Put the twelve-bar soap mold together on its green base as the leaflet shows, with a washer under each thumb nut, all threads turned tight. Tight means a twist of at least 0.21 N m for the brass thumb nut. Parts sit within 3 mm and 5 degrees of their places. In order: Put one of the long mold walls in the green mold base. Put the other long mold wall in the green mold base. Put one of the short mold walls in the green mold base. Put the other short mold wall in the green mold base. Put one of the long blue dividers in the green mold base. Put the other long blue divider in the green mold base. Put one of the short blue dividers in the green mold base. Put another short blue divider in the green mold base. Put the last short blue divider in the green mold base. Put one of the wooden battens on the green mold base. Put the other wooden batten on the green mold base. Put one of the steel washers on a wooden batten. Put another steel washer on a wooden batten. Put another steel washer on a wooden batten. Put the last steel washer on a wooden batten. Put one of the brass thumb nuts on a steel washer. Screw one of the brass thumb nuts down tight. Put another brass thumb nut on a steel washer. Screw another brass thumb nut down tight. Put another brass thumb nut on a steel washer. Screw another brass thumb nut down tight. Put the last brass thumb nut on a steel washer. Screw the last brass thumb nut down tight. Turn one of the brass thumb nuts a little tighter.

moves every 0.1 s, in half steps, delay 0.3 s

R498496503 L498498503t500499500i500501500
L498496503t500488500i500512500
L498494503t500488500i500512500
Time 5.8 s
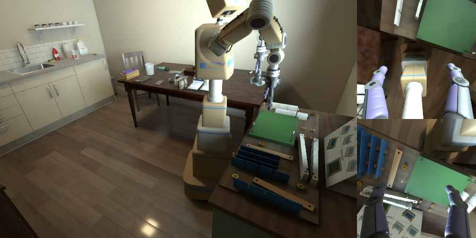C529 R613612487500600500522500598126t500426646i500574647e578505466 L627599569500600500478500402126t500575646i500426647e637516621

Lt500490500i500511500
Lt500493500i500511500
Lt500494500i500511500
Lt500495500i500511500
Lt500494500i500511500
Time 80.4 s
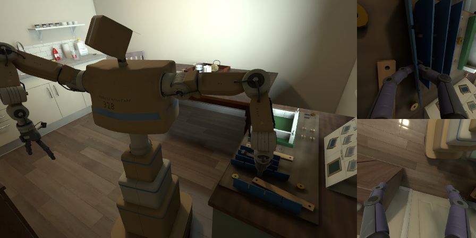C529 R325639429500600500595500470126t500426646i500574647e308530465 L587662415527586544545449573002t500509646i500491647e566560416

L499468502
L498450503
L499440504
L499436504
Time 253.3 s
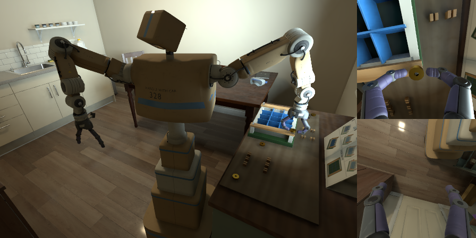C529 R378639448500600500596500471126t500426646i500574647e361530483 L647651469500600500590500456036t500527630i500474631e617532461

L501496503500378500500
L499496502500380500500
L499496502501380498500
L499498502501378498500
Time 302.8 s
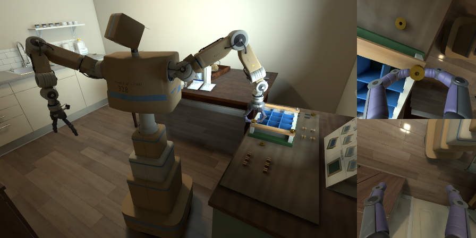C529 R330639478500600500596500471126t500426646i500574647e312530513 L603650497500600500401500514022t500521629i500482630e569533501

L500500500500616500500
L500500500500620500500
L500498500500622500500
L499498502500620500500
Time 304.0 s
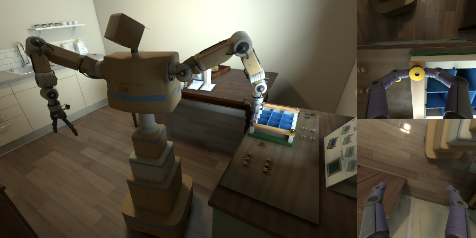C529 R330639478500600500596500471126t500426646i500574647e312530513 L603652496500600500570500572022t500520629i500482629e569536485

L500500507500620500500
L501500506500618500500
L501498506500620500500
L501498506500620500500
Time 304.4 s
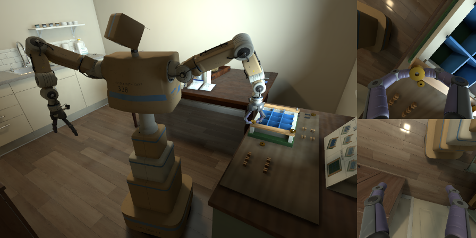C529 R330639478500600500596500471126t500426646i500574647e312530513 L603652496501600500600499492022t500520629i500482629e569539478

L502498504501622498500
L502498504501620498500
L502498504500618500500
L504500505500620500500
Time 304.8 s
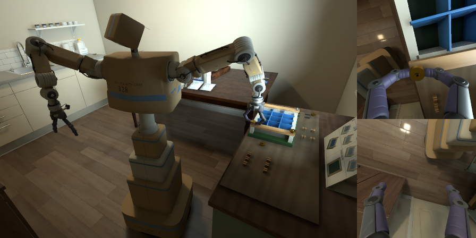C529 R330639478500600500596500471126t500426646i500574647e312530513 L603652497501600500557500418022t500520629i500482629e569542474

L504500505500620500500
L502498504500622500500
L503498502500620500500
L503500502500622500500
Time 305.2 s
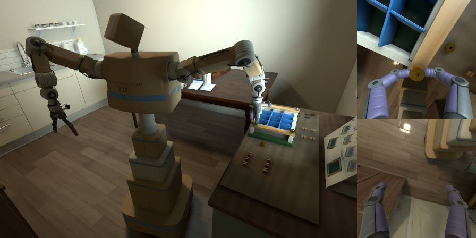C529 R330639478500600500596500471126t500426646i500574647e312530513 L603652497501600500473500404022t500521629i500482629e570545471

L503498502500618500500
L503498502500612500500
L503498502500574500500
L502498501500528500500
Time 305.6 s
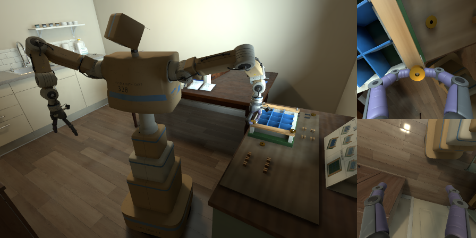C529 R330639478500600500596500471126t500426646i500574647e312530513 L603652497500600499409500458022t500521629i500482629e570549469

hold
L503498502500500500500
hold
hold
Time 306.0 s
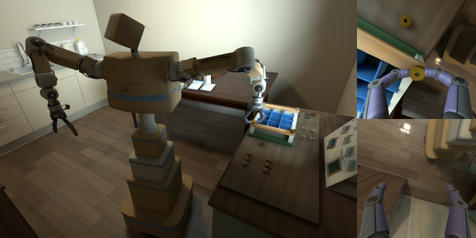C529 R330639478500600500596500471126t500426646i500574647e312530513 L603652497500600500400500500022t500521629i500482629e570550469

L501496503501496498500t500490495i500513494
L499492502501488498500t500497499i500505499
L499492502500450500500t500501500i500499500
L499492502500408500500t500503499i500498499
L499494502498386499500t500505500i500496499
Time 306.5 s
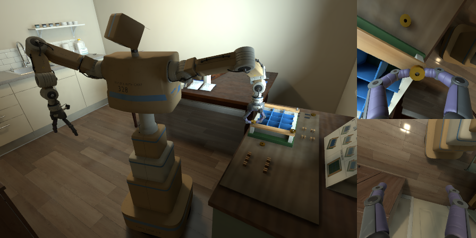C529 R330639478500600500596500471126t500426646i500574647e312530513 L603652497501600500400501497023t500521630i500482630e569549468

L499496502498382499500t500505501i500493500
L497498501500380500500t500504500
L499498502500380500500t500500499
L499496502498380499500t500499500i500499501
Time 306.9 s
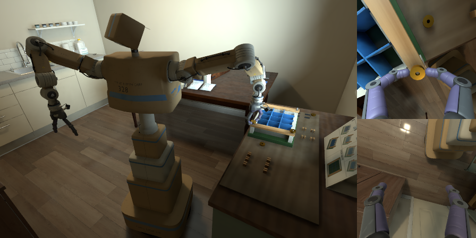C529 R330639478500600500596500471126t500426646i500574647e312530513 L603651497501600500428500430033t500527630i500477630e569546470

L498496503498382499500
L498496503500380500500
L499498502500380500500
L501498503500380500500
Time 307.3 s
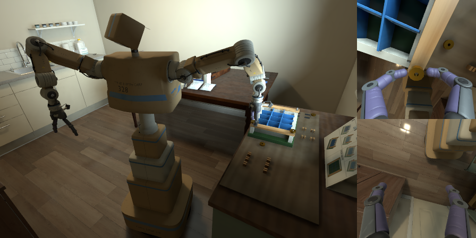C529 R330639478500600500596500471126t500426646i500574647e312530513 L603651497501600500508500400037t500527630i500474631e569543473

L501498503500378500500e500490514
L499496502498380499500
L498496503498380499500
L498496503500380500500
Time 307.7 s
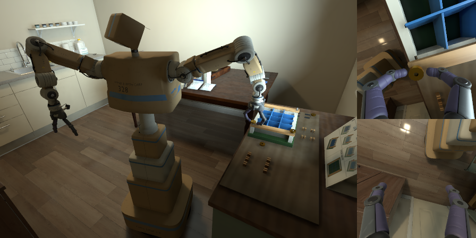C529 R330639478500600500596500471126t500426646i500574647e312530513 L603651497500600500582500443036t500527630i500474631e569540477

L499498502500380500500
L499498502500378500500
L499496502500382500500
L499496502498382499500
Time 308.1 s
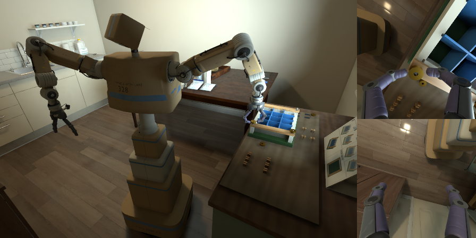C529 R330639478500600500596500471126t500426646i500574647e312530513 L603651497501600500596499527036t500527630i500474631e569537482

L499498502498380499500
L499498502499378502500e502494526
L499498502499380502500
L499496502500380500500
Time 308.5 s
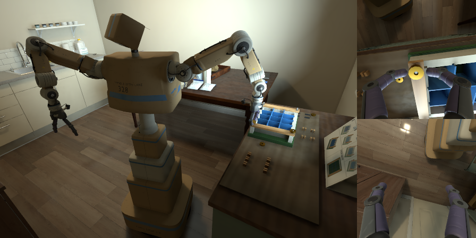C529 R330639478500600500596500471126t500426646i500574647e312530513 L603651497501600500542500591036t500527630i500474631e569534488

L499496502500378500500
L498498503500378500500
L499498504498382499500
L499498502500382500500
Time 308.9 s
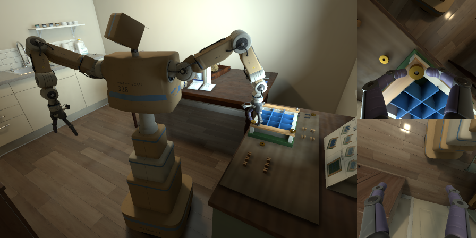C529 R330639478500600500596500471126t500426646i500574647e312530513 L603651496500600500456500590036t500527630i500474631e569533495

L499496502500388500500e499502523
L499496502500428500500
L499496502500474500500
hold
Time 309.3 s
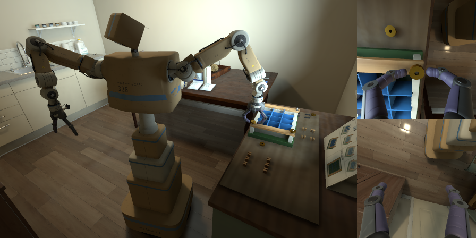C529 R330639478500600500596500471126t500426646i500574647e312530513 L603651497500600500403500526036t500527630i500474631e569533501

hold
Lt500495500i500505500
hold
Lt500496500i500505500
Lt500497500i500505500
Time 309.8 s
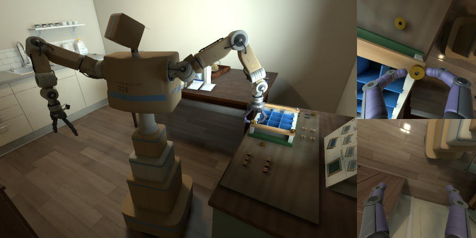C529 R330639478500600500596500471126t500426646i500574647e312530513 L603651497500600500401500514036t500527630i500474631e569533502

Lt500503500i500505500
Lt500500499i500504498
Lt500494496i500511494
Lt500489494i500517490
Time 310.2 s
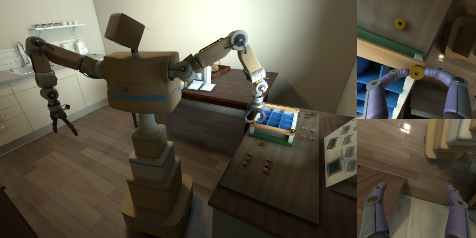C529 R330639478500600500596500471126t500426646i500574647e312530513 L603651497500600500401500514027t500524630i500481631e569533502

L498498503500508500500t500493496i500513493
L498496503500546500500t500491497i500515493
L498496503500590500500
L498496503500612500500
L498496503500616500500t500490495i500517491
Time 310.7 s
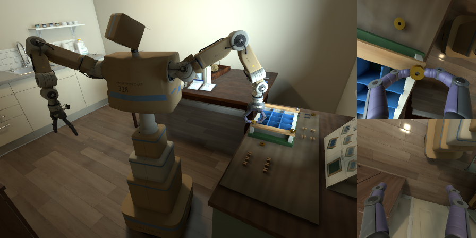C529 R330639478500600500596500471126t500426646i500574647e312530513 L603651497500600500404500527023t500522629i500482630e569534501

L498498503500618500500t500489494i500519489
L498498503498616499500t500488494i500520489
L499496504500616500500e500504464
L499496504500614500500
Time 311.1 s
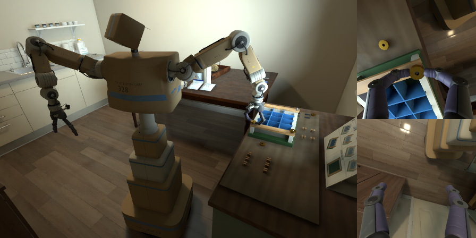C529 R330639478500600500596500471126t500426646i500574647e312530513 L603651496500600500455500589022t500521629i500482630e569533495

L499496504500616500500
L499496504500616500500
L499496504500616500500
L501496506500616500500
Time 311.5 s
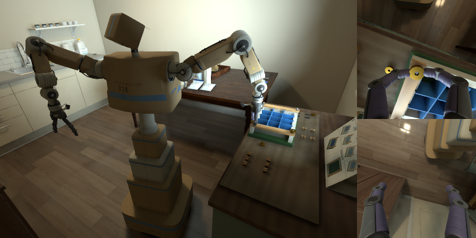C529 R330639478500600500596500471126t500426646i500574647e312530513 L603651496500600500537500593022t500520629i500482630e569534488

L502496504499616497500
L502496504499616497500
L502496504500618500500
L502496504500616500500
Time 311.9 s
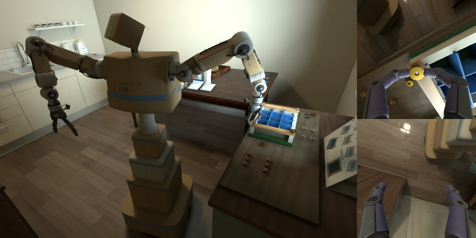C529 R330639478500600500596500471126t500426646i500574647e312530513 L603651496500600500594500534022t500520629i500482630e569536482

L502496504498618499500
L502496504499618497500
L502496504501614498500
L502496501500616500500
